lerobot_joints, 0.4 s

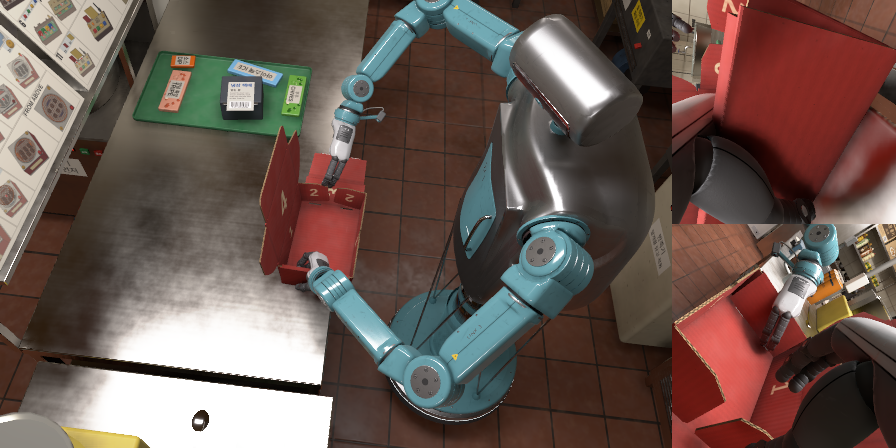R joints 95 51 -119 103 133 -19 -80, 467 -139 972, 27 19 -94, 4 98 21, 59, tips 15 10 125, 21 84 126, 4 84 125. L joints 45 39 -65 92 64 -35 -61, 508 118 871, 53 -1 -85, 2 100 0, 27, tips 15 -26 124, 21 -68 125, 4 -68 126. Torso joints 383. Base. Camera 407 751 2115, 2 -54 -84, -99 -11 4
{"right_j1.pos": 94.8, "right_j2.pos": 50.9, "right_j3.pos": -118.9, "right_j4.pos": 102.6, "right_j5.pos": 133.5, "right_j6.pos": -19.4, "right_j7.pos": -79.6, "right_grip.pos": 62, "right_thumb_x.pos": 15.0, "right_thumb_y.pos": 9.7, "right_thumb_z.pos": 124.6, "right_index_x.pos": 20.7, "right_index_y.pos": 83.6, "right_index_z.pos": 125.7, "right_middle_x.pos": 4.1, "right_middle_y.pos": 84.4, "right_middle_z.pos": 125.2, "left_j1.pos": 44.6, "left_j2.pos": 39.2, "left_j3.pos": -65.2, "left_j4.pos": 92.5, "left_j5.pos": 63.8, "left_j6.pos": -35.2, "left_j7.pos": -60.9, "left_grip.pos": 28, "left_thumb_x.pos": 14.9, "left_thumb_y.pos": -26.0, "left_thumb_z.pos": 124.1, "left_index_x.pos": 21.2, "left_index_y.pos": -68.4, "left_index_z.pos": 125.3, "left_middle_x.pos": 4.4, "left_middle_y.pos": -68.2, "left_middle_z.pos": 125.5, "t1.pos": 383.1, "forward.pos": 0.0, "left.pos": 0.0, "turn_left.pos": 0.0}

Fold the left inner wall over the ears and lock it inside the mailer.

{"right_j1.pos": 94.7, "right_j2.pos": 50.9, "right_j3.pos": -118.9, "right_j4.pos": 102.6, "right_j5.pos": 133.5, "right_j6.pos": -19.4, "right_j7.pos": -79.6, "right_grip.pos": 62, "right_thumb_x.pos": 14.6, "right_thumb_y.pos": 9.2, "right_thumb_z.pos": 124.7, "right_index_x.pos": 20.7, "right_index_y.pos": 83.8, "right_index_z.pos": 125.7, "right_middle_x.pos": 4.2, "right_middle_y.pos": 84.5, "right_middle_z.pos": 125.1, "left_j1.pos": 45.5, "left_j2.pos": 39.3, "left_j3.pos": -65.0, "left_j4.pos": 92.9, "left_j5.pos": 64.6, "left_j6.pos": -36.7, "left_j7.pos": -60.4, "left_grip.pos": 24, "left_thumb_x.pos": 15.9, "left_thumb_y.pos": -30.8, "left_thumb_z.pos": 123.1, "left_index_x.pos": 21.2, "left_index_y.pos": -65.3, "left_index_z.pos": 124.6, "left_middle_x.pos": 4.6, "left_middle_y.pos": -66.7, "left_middle_z.pos": 124.1, "t1.pos": 383.2, "forward.pos": 0.0, "left.pos": 0.0, "turn_left.pos": 0.0}
